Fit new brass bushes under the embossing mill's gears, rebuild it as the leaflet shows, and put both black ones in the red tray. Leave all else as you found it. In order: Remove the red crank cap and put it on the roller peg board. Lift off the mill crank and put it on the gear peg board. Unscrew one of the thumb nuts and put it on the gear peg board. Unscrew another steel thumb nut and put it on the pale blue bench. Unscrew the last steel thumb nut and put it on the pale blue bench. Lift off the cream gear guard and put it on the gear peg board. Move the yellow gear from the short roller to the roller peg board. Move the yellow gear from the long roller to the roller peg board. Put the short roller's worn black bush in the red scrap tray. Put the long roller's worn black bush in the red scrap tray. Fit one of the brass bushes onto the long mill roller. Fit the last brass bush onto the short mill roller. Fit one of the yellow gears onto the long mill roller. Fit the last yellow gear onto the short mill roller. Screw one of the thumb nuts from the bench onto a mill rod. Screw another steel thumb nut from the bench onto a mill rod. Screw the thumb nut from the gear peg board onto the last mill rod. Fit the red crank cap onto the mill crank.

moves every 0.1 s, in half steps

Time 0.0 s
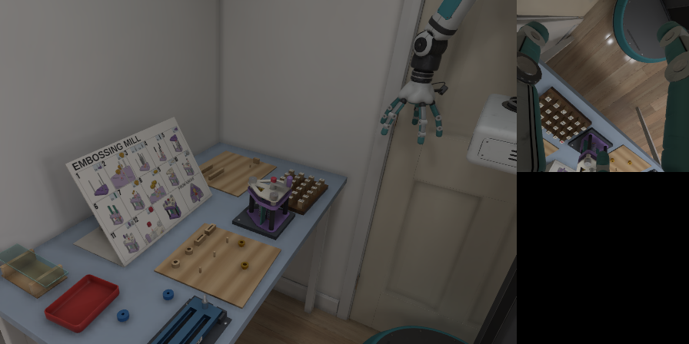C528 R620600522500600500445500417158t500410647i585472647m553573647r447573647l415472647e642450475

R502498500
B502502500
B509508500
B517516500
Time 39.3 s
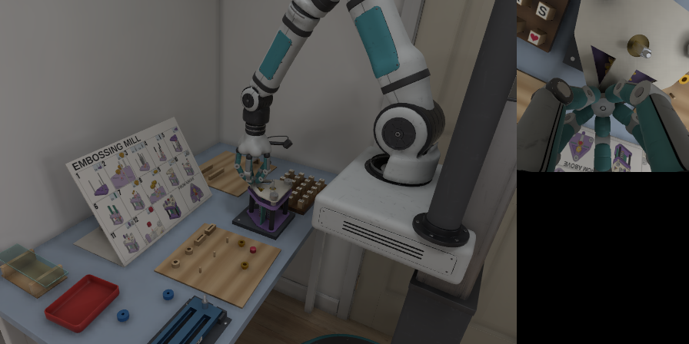C528 R500639503500600500419500442020t500482646i517494647m511515647r489515646l483494647e545493465

R502498500500396500500
R502498500500396500500
R502498500500396500500
R502498500500398500500m492486491r510489492
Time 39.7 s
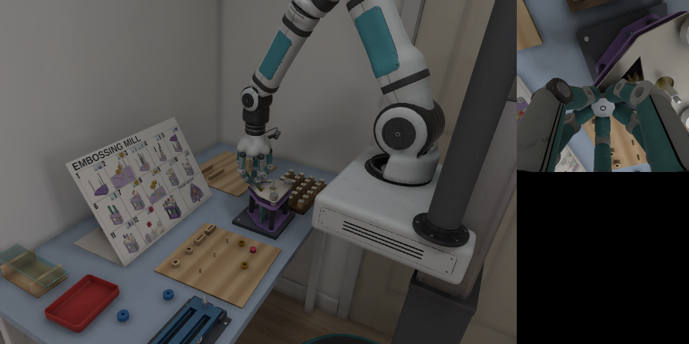C528 R500639503500600500484500401020t500482646i517494647m511515647r489515646l483494647e545493465

R502498500500398500500t500508496i486505492m492487492r509490493l514505492
R502498500500412500500t500504498i493502497m496494497r504496497l506502497
R502498500500432500500t500499500i500501500m499500500r499500500l500500501
R502498500500476502500i501500500m500501500l499500500
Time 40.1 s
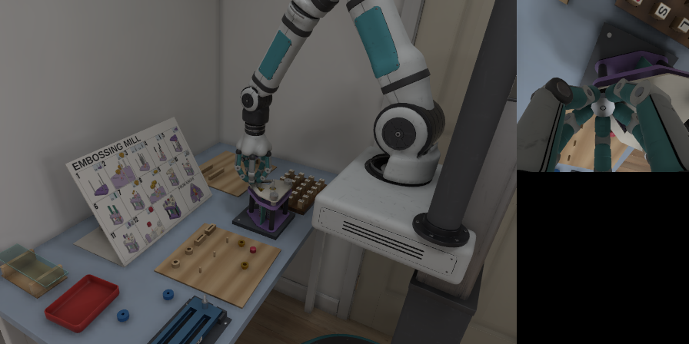C528 R500639502501600500551500414021t500481646i518494647m511515647r489515646l483494647e545493465

R502498500500524502500r500501500
R502500500500564500500t500499499i500500499m501501499l499500499
R502500500500590500500t500498499i501500499m501501499r499502499l499499499
R502498500500602500500t500496500i504499500m503504500r497503500l496498500
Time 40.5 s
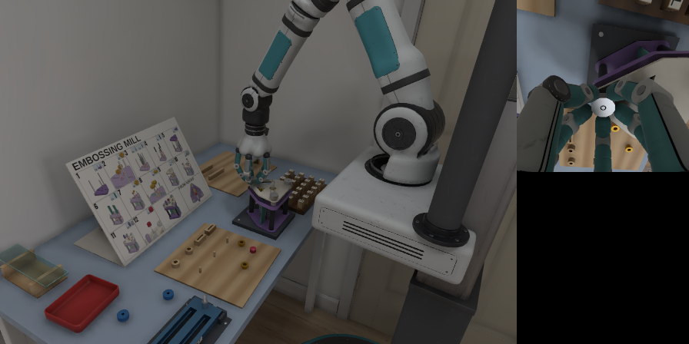C528 R500639502500600500519500402025t500479645i520493647m512517646r488517646l481494647e545493465

R504498499500604500500i505499500m502503500
R502498501500606500500l496499500
R502498501500606500500m501501500
R502498500500604500500r500501500
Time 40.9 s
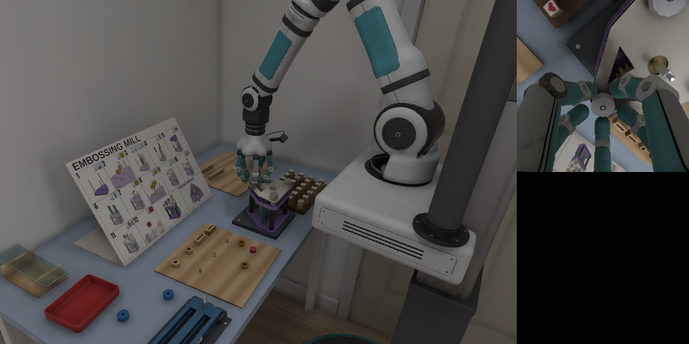C528 R500639502500600500443500418032t500476646i524492647m514520646r485519646l477492647e545493465

R502498500500604500500i499500500
R502498500500606500500t500499501i499500500
R502498501500606502500
R502500500500604502500
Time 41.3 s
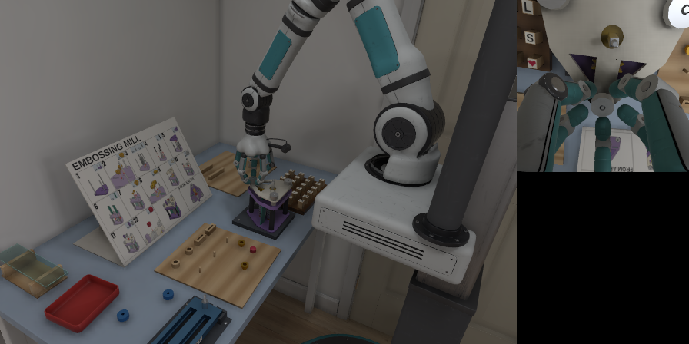C528 R500639502500600500401500484033t500475647i524492647m515520647r486520646l476492647e545493465

R502498500500604500500
R502498500500606500500
R502498501500606500500
R502498500500604500500
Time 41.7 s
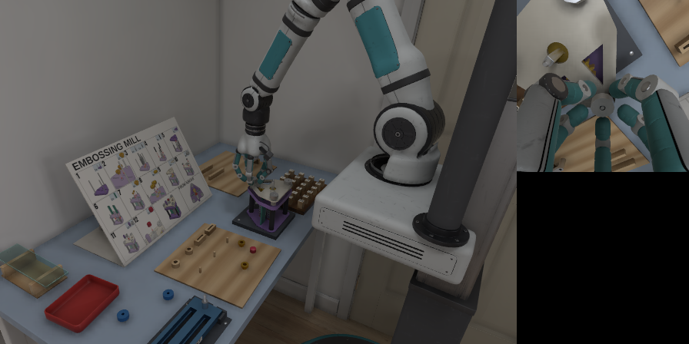C528 R500639502500600500420500559033t500475647i523492647m515520647r486520646l476492647e545493465

R502498500500604500500
R502500500500606500500
R502500501500606502500
R502498501500604502500
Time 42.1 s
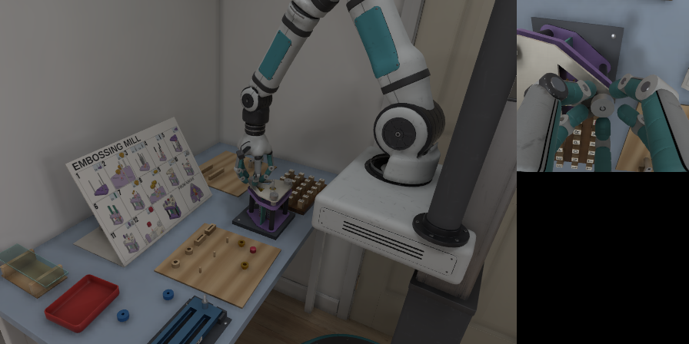C528 R500639502500600500486500599033t500475647i523492647m515520647r486520646l476492647e545493465

R502498500500604500500
R502498500500606500500
R502498500500606500500
R504498499500604500500
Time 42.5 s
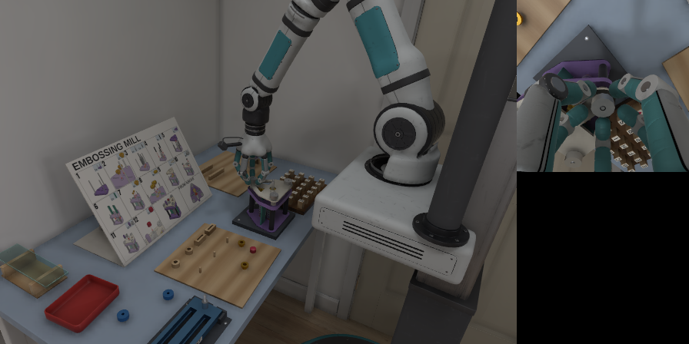C528 R500639502500600500561500579033t500475647i523492647m515520647r486520646l476492647e545493465

R502498500500604500500
R502498501500604502500
R502500501500606502500
R502500500500606500500
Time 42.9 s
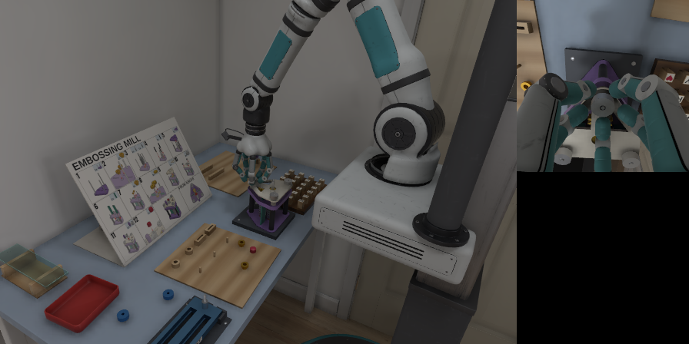C528 R500639503500600500599500512033t500475647i523492647m515520647r486520646l476492647e545493465

R502498500500594500500t500504500i497501500m498497500r502498500l503501500
R502498500500574500500t500506500i495502500m497496500r503496500l505502500
R502498500500550500500t500506500i495502500m497496500
R502498500500524500500t500506500i494502500m497496500r503496500l505502500
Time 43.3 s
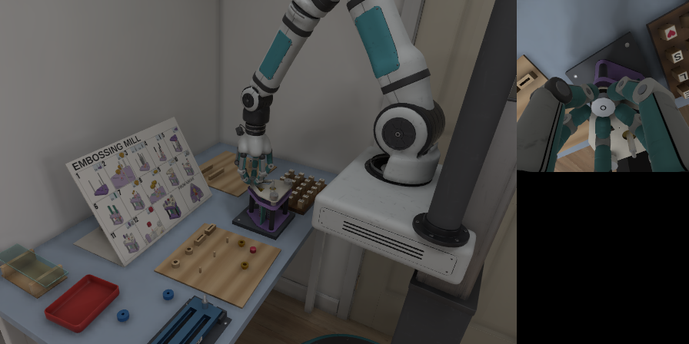C528 R500639502500600500591500459026t500479647i520493647m513518647r487518647l479493647e545493465

Ri494502500m497496500r503496500l505501500
Rt500500499i499500499m500499500r500499500l505501500
Rt500505498i495502497m497496498r502496498l504501498
R502500500500488500500t500509495i489504493m494491494r506492494l509503494
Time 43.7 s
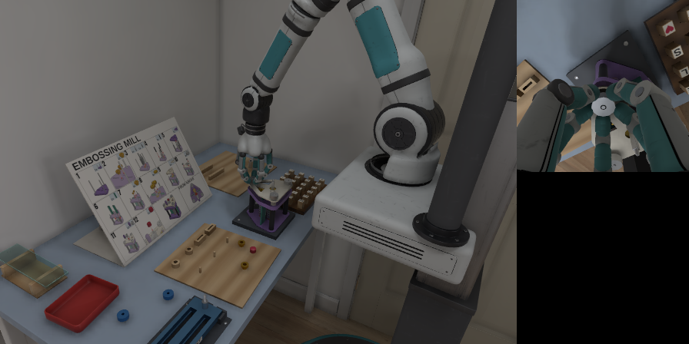C528 R500639502500600500589500453023t500481647i519494648m512516648r489516647l482494648e545493465

R502500501500468500500t500511495i486505493m492490493r507490494l511504493
R504498499500442500500r507491494
R504498499500416500500i488503494
R502498500500400500500i487503493m493490494r508491494
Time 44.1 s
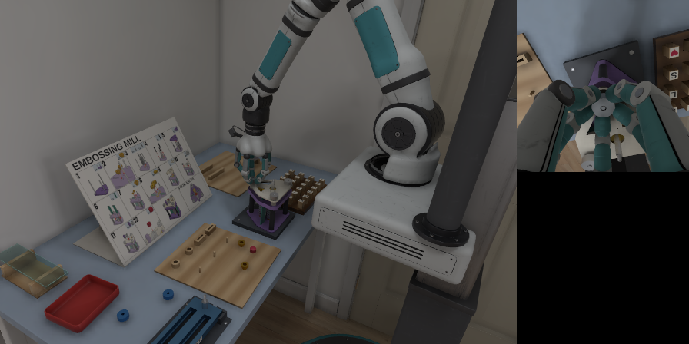C528 R500639502500600500600500493021t500482647i518495647m511516647r489515646l483494647e545493465

R502498500500396500500t500511495i486504493m493488493r509490493l512505493
R502498501500396500500t500512494i484504491m491487492r510488492l514506492
R502498501500394500500
R502498501500394500500
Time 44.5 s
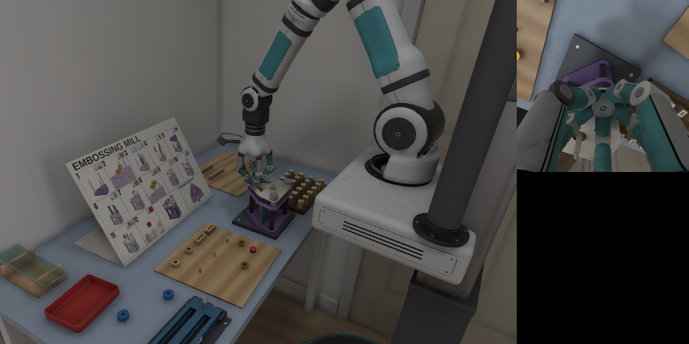C528 R500639502500600500575500567020t500483647i517495647m511515647r489515646l483495646e545493465

R502498501500394500500
R502498501498396500500
R502498501498396500500
R502498501500394500500
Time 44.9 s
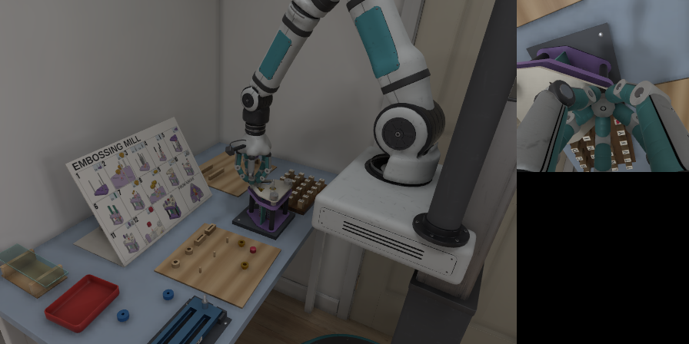C528 R500639502500600500505500600020t500483647i517494647m511515647r489515646l483495646e545493465

R502498501500394502500
R502498500500396500500
R502498500500396500500
R502498500500394500500
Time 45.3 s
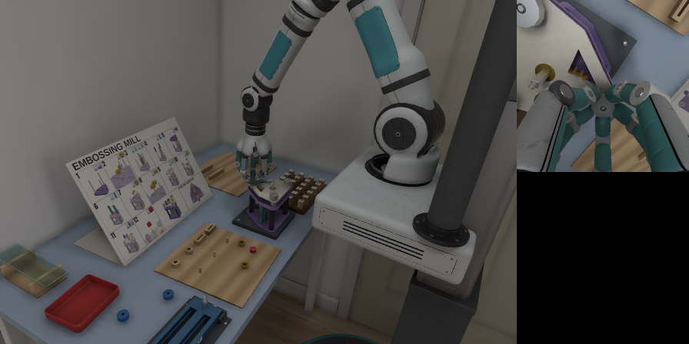C528 R500639502500600500440500580020t500483647i517494647m511515647r489515646l483495646e545493465

R502498501500394500500
R500498500500394500500
R500498500500396500500
R502498500500396500500
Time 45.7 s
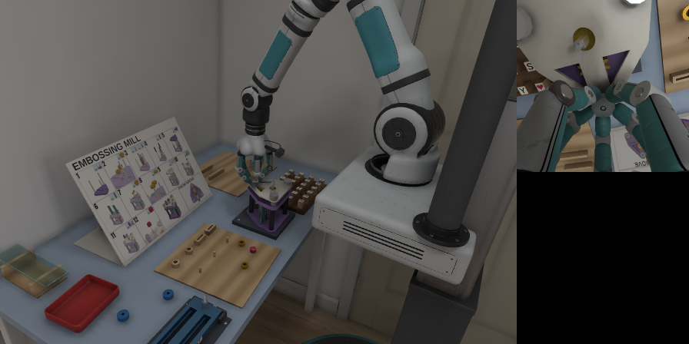C528 R500639502500600500400500503020t500483647i517494647m511515647r489515646l483495646e545493465

R502498500500394500500
R502498500500394500500
R502498500500394500500
R502498500498394500500
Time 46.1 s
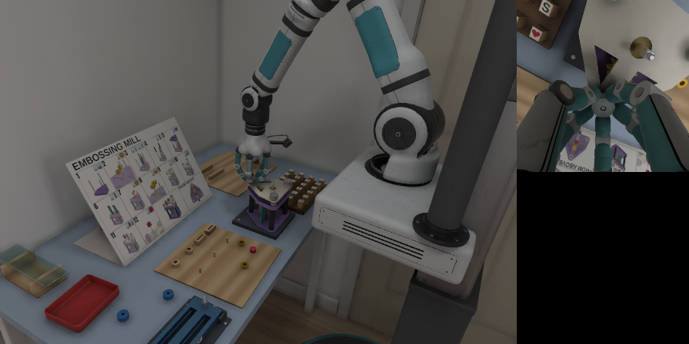C528 R500639503500600500429500430020t500483647i517494647m511515647r489515646l483495646e545493465

R502498500498396500500
R502498500500396500500m492486491r510487491l515506491
R504498499500394502500
R504498499500394502500
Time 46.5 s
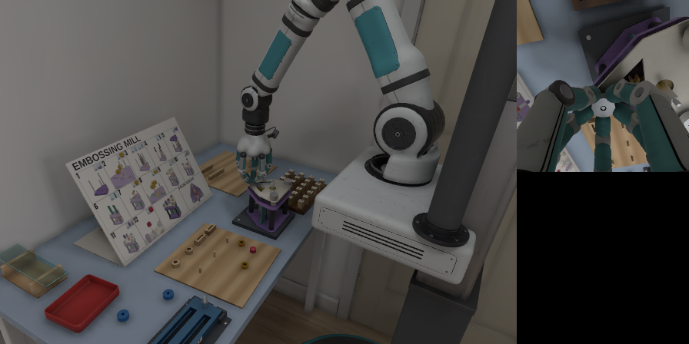C528 R500639503500600500490500400020t500483647i517494647m511515647r489515646l483495646e545493465

R504498499500400500500t500509495i489503494m494491494r507491494l510504494
R504498499500418500500t500503499i497501499m498497499r502497499l503501499
R504498499500446500500t500499500i501500500m500501500r500501500l499500500
R504498499500494500500
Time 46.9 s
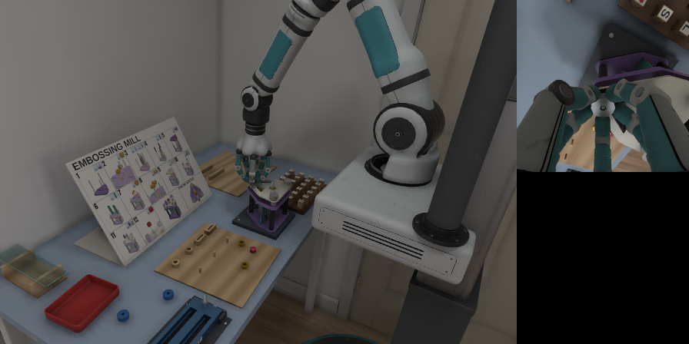C528 R500639502500600500554500416022t500482647i518494647m511516647r488515647l482494647e545493465

R502498500500540500500t500500499m501500499r500501499
R502498500500576500500t500500499i501500499m501501499l500500499
R502498500500598500500t500497500i503499500m502503500r498503500l497499500
R502498501500604500500t500493499i506498499m503505500r496505500l494497499
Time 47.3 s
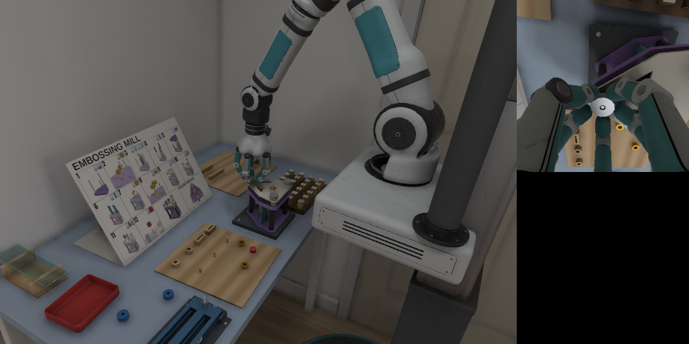C528 R500639502500600500521500402025t500480647i519494647m512517646r488517646l480494647e545493465

R502498501500604500500i505499500m502503501
R502500500500606500500t500497499i503499500r499502500l498499500
R502500500500606500500t500501500
R502498500500604500500r500499500
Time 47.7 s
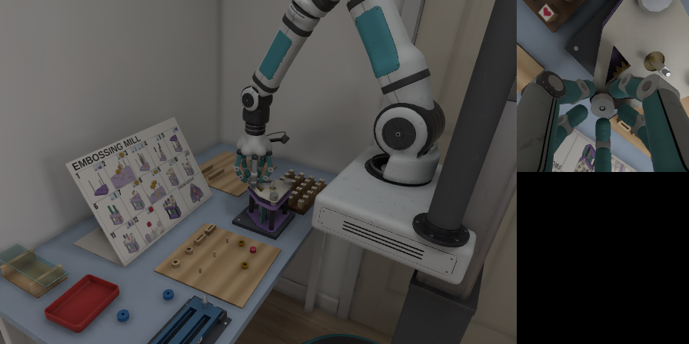C528 R500639502500600500436500423035t500474646i524492647m515520647r485521646l476492646e545493465

R502498501500604500500
R502498501500606500500
R502498500500606500500
R502498500500604500500
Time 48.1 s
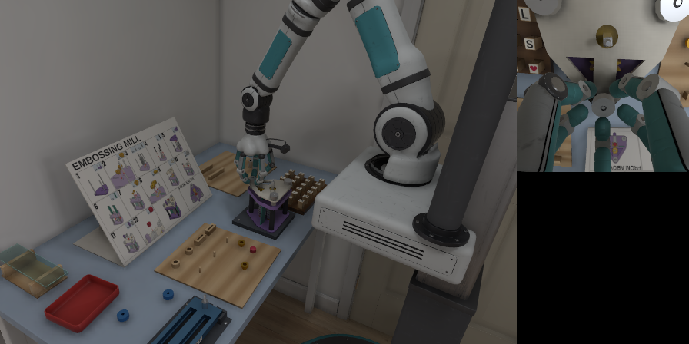C528 R500639502500600500402500482034t500475646i524492647m515520647r485520646l476492646e545493465

R502498500500604500500
R502498500500606502500
R502500500500606502500
R502500501500604500500
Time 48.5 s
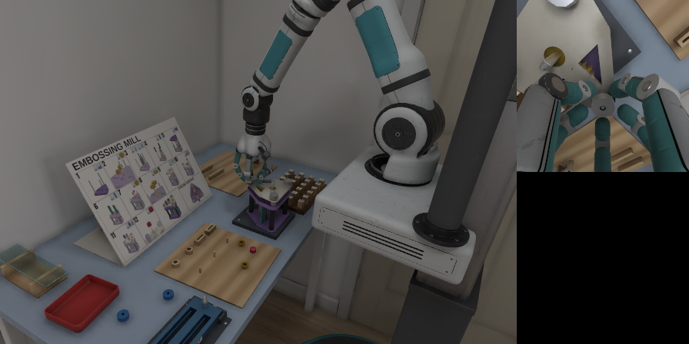C528 R500639502500600500424500566034t500475646i524492647m515520647r485520646l476492646e545493465

R502498501500604500500
R502498500500606500500
R502498500500606500500
R502498500500604500500
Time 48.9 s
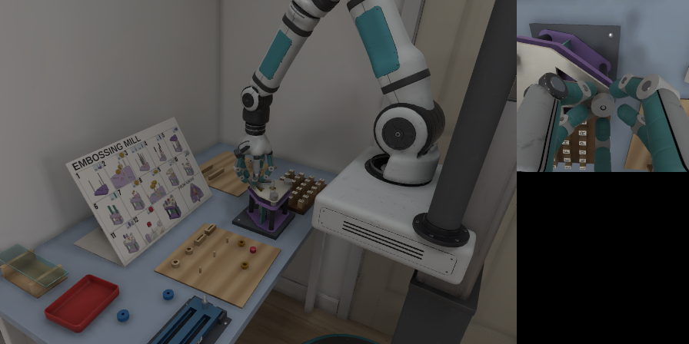C528 R500639502500600500494500600034t500475646i524492647m515520647r485520646l476492646e545493465

R502498500500604500500
R502498500500606500500
R502498501500606502500
R502498501500604502500
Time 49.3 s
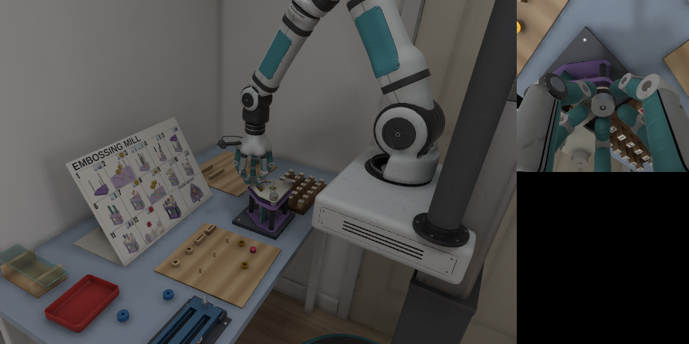C528 R500639502500600500567500574034t500475646i524492647m515520647r485520646l476492646e545493465

R502498500500604500500
R502500500500606500500
R502500500500606500500
R504498499500604500500t500501500i499500500m499498499
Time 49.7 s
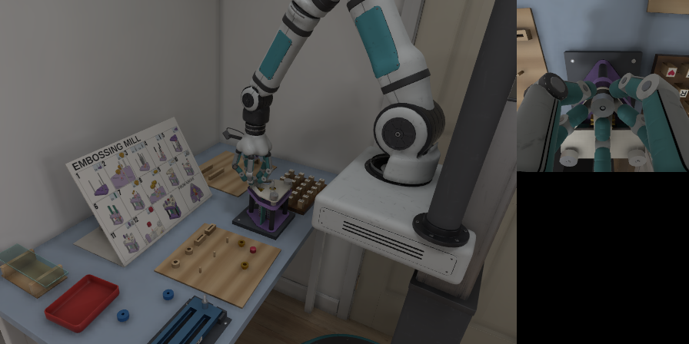C528 R500639502500600500600500503034t500475646i524492647m515520647r485520646l476492646e545493465

R502498500500588500500t500504500i496501500m497495499r502497500l504501500
R502498501500566500500t500505500i495502500r503497500
R502498501500538500500t500505500i495502500m497496500r503497500l504502500
Rt500505500i495502500m497497500r503497500l505502500
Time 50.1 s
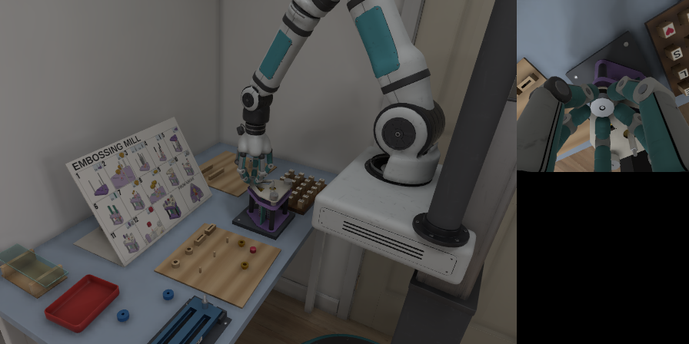C528 R500639503500600500590500456026t500479647i521493647m512516646r487518646l479493647e545493465

Rt500499500i495502500m497496500r503496500
Rt500499500i495502500m500501500l501500500
Rt500505498i496501497m497496497r502497498l505501497
R502500500500482500500t500510496i490503494m494491494r505493495l511503494
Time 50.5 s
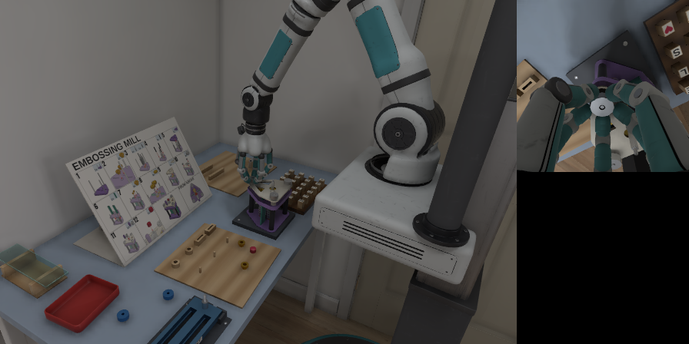C528 R500639503500600500589500454023t500480647i518494648m511515647r489516647l481494647e545493465

R502500500500458500500t500513494i485505490m490487491r509488491l516505491
R502498500500430500500
R502498500500408500500m491487492l515505492
R504498499500398500500
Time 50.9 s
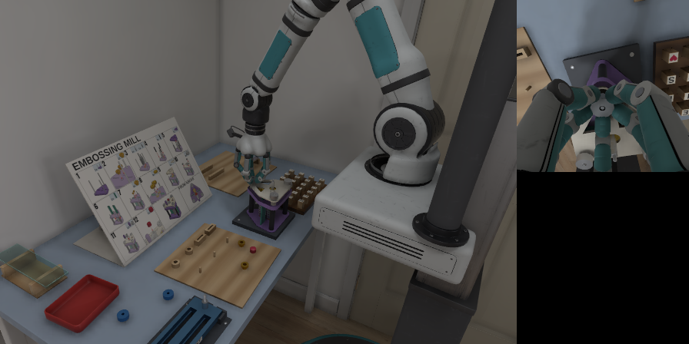C528 R500639503500600500600500501020t500482647i517495646m510515646r489515646l482494646e545493465

R504498499500394500500
R504498499500394500500
R504498499500396500500
R504498499500396500500
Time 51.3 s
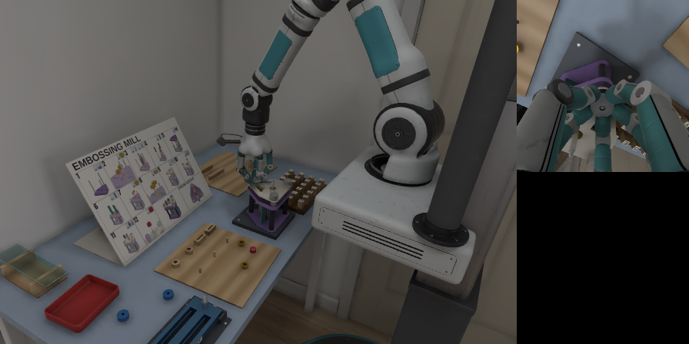C528 R500639502500600500569500572020t500482647i517495646m510514646r489515646l482494646e545493465

R504498499500394500500
R504498499498394500500
R504498501498394500500
R504498501500394500500
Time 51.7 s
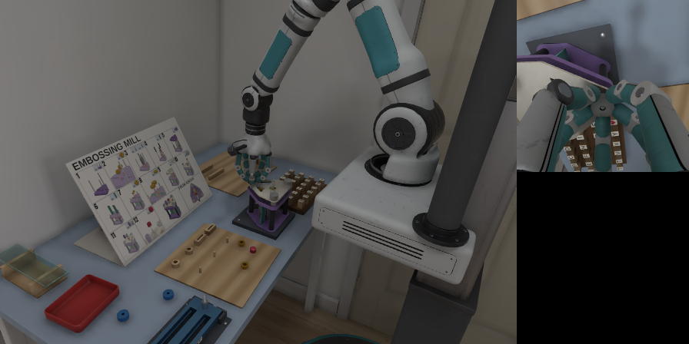C528 R500639502500600500496500600020t500482647i517495646m511515646r489515646l482494646e545493465

R504498501502396500500
R502498500500396500500
R502498500500394500500t500512494i486503493l514506492
R502498501500394500500
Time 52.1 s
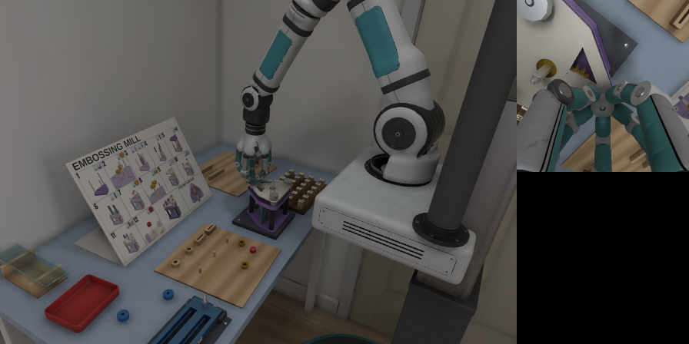C528 R500639502500600500426500567020t500482647i517495646m510515646r489515646l482495646e545493465

R502498501500396500500
R502498501500396500500
R502498501500394500500
R502498500500394500500
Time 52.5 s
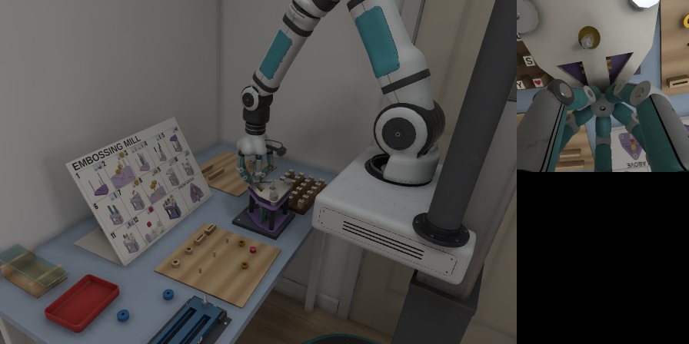C528 R500639502500600500400500504020t500482647i517495646m511514646r489515646l482495646e545493465

R502498500500394500500
R502498500500396500500
R502498500500396500500m490487491r508489493l515504492
R502498500500394502500
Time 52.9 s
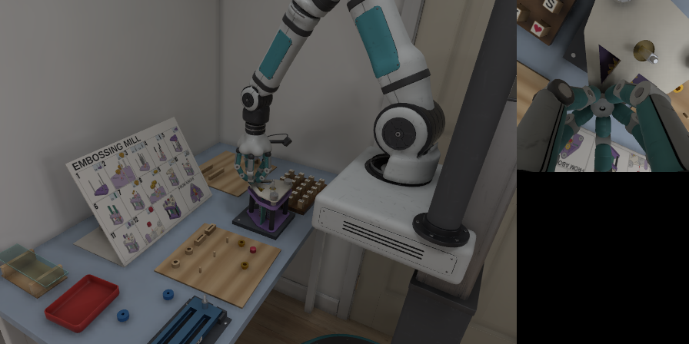C528 R500639502501600500434500425020t500482647i517495646m511514646r489515646l482495646e545493465

R502498500500394502500
R502498500500396500500
R500498500500396500500
R500498500500394500500
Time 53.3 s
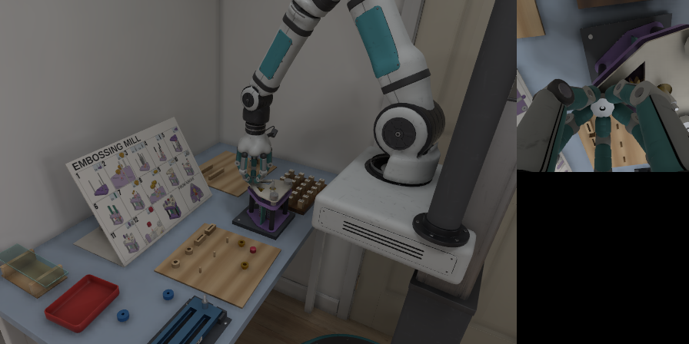C528 R500639502500600500508500400020t500482647i517495646m510515646r489515646l482495646e545493465

R502498500500406500500t500506497i493502497m495493496r504494497l508502496
R502498500500426500500t500499500i499500500m500499500r500499500l500500501
Ri501500500m500501500r500501500l499500500
R502498500500514500500r500501500
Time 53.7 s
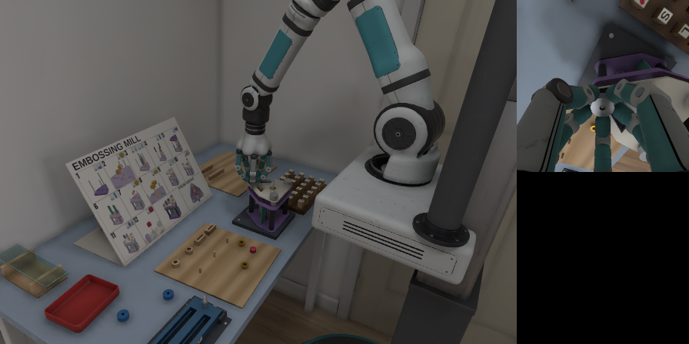C528 R500639502500600500557500418023t500480647i518495647m511516647r488516647l481494647e545493465

R502500500500558500500t500500499i500500499m500500499r500501499l499500499
R502500500500586500500t500499499i501499499m501501499r499501499
R502498500500600502500t500495500i505498500m503504500r497504500l496498500
R502498500500604502500t500494500i506498500m503505500r496504501
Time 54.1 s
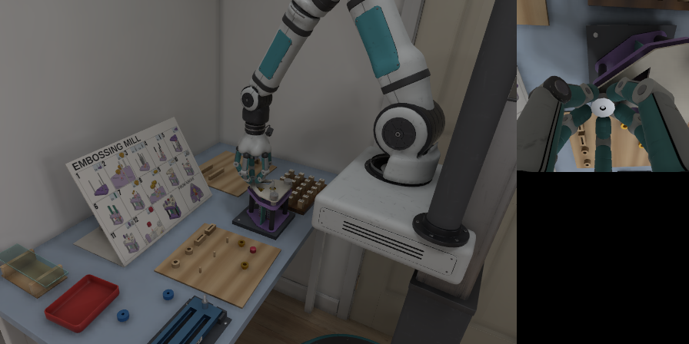C528 R500639502500600500503500400027t500478646i520493646m513517646r488518646l479494646e545493465

R502498500500606500500t500496500i504499500m502503500r497503501
R502498501500606500500t500499500r499500500
R502498501500604500500
R502498500500604500500
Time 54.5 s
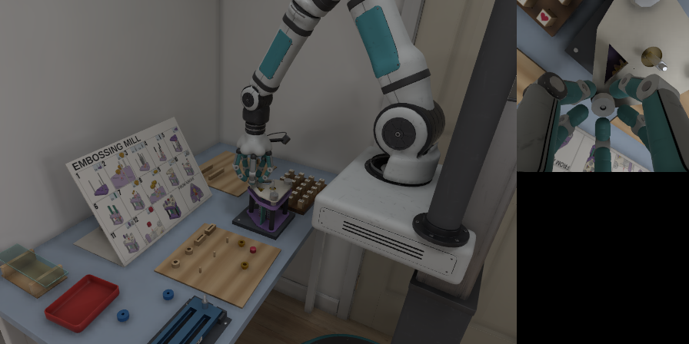C528 R500639502500600500431500428034t500475647i524492646m514520646r485520646l476492647e545493465

R502500500500606500500
R502500500500606500500
R502498500500604500500
R502498500500604500500
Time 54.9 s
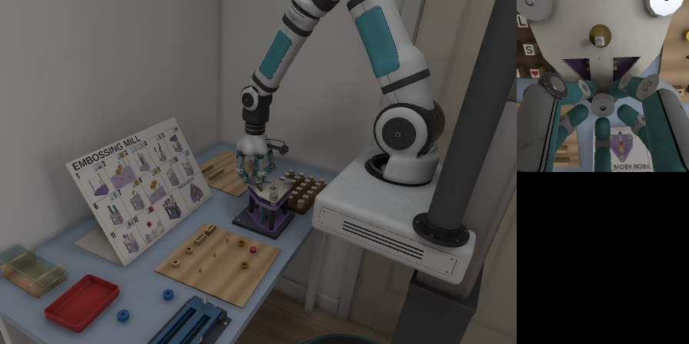C528 R500639502501600500400501499034t500475647i524492646m514520646r485520646l476492647e545493465

R502498501500606502500
R502498501500606502500
R502498500500604500500
R502498500500604500500
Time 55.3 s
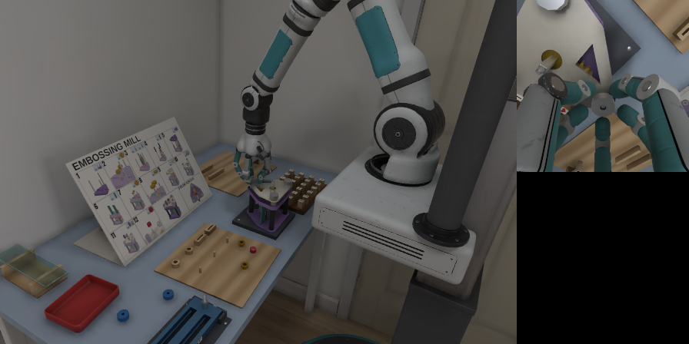C528 R500639502500600500423500564034t500475647i524492646m514520646r485520646l476492647e545493465

R502498500500606500500
R504498499500606500500
R502500501500604502500
R502500501500604502500
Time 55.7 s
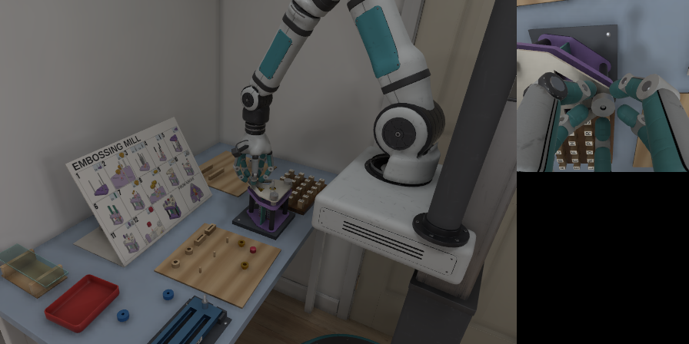C528 R500639502500600500502500600034t500475647i524492646m514520646r485520646l476492647e545493465

R502498500500606500500
R502498500500606500500
R502498500500604500500
R504498499500604500500
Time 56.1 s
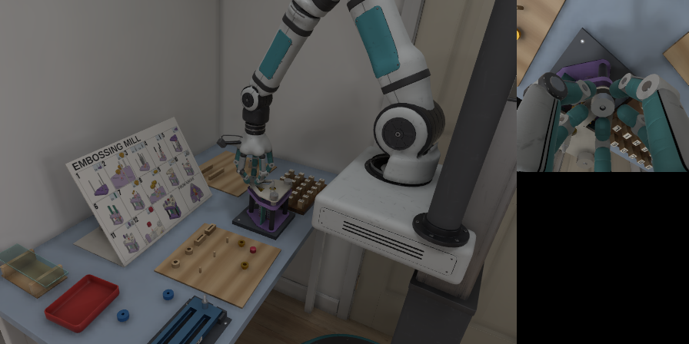C528 R500639502500600500573500568034t500475647i524492646m514520646r485520646l476492647e545493465

R502498500500604500500
R502498500500604502500
R502498501500606500500
R502498501500600500500t500502500i498501500m499499500r501499500l503501500
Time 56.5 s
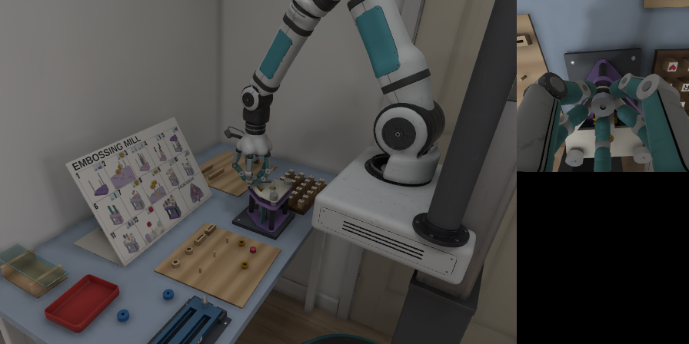C528 R500639502500600500600500496034t500475647i524492646m514520646r485520646l476492647e545493465

R502500500500580500500t500505500i495501500m498497500r503497500l505502500
R502500500500556500500t500505500
R502498500500528500500t500505500i495501500m498497500r503496500l505502500
Rt500505500i495502500m498497500r503496500l505501500
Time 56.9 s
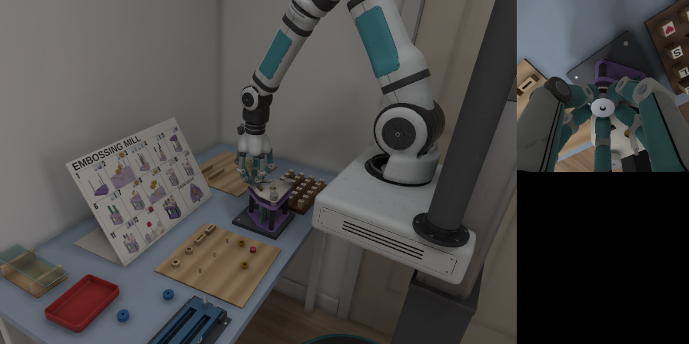C528 R500639502500600500589500453025t500480647i519493647m513517646r488517646l481494647e545493465

Rt500503500i495502500m498497500r503496500l506501499
Rt500500499i500500499m497496500r500499500l501500499
R504500499500492500500t500505497i494502496m497496497r503495497l507502496
R504500499500472500500t500509495i488504493m494492494r506491494l512504493
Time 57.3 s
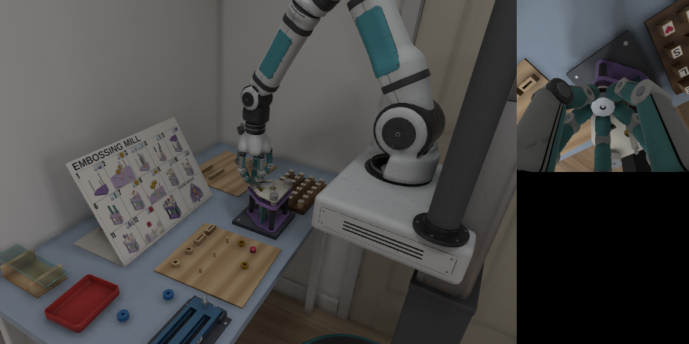C528 R500639502500600500589500454023t500480647i519494647m511516647r488516647l482494648e545493465

R502498500500448500500t500513494i483506491m492489492r510488492l517506491
R502498500500420500500
R502498501500402500500i485505492m493488493
R504498501500396502500r509488492
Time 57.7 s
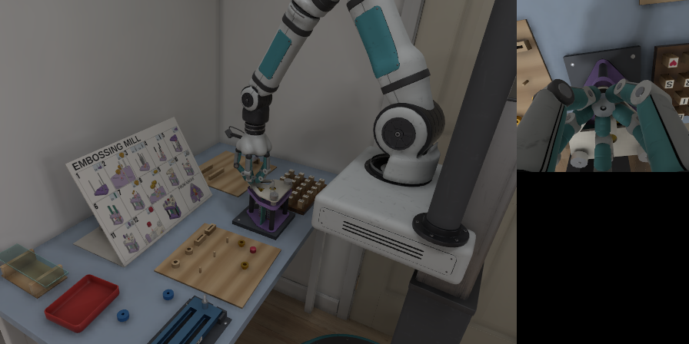C528 R500639502500600500600500500020t500482646i518494646m510516646r489515646l483495647e545493465

R504498501500396502500i485504492
R502498501500396500500
R502498501500394500500
R502498501500394500500
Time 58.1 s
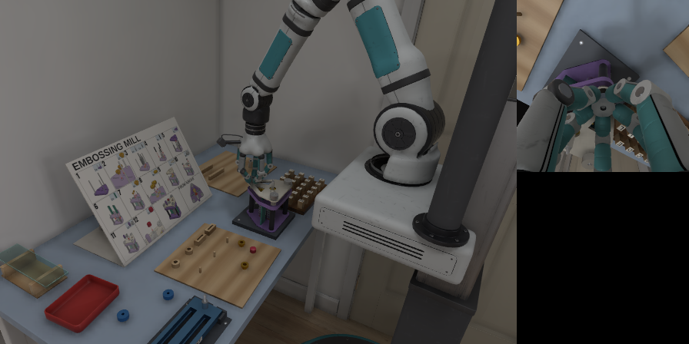C528 R500639502500600500571500571020t500482647i517494646m511515646r489515646l483495647e545493465

R502498501500396500500
R502498501500396500500
R502498501500394500500
R502498500500394500500
